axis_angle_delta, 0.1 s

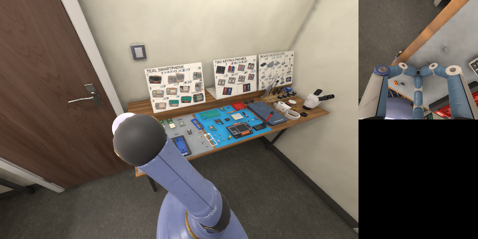R 418 212 1, 0 0 -100, 27 -96 0, 9, tips 0 -13 132, 10 7 132, -10 6 132. Base. Camera 18 124 647, 69 -23 -69, -32 -95 0

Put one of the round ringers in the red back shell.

position: 0.0 0.0 0.7; gripper: 0.5; thumb: 0.0 0.2 -0.1; index: -0.2 -0.2 -0.1; middle: 0.1 -0.1 0.0
base: 0.0 0.0 0.0
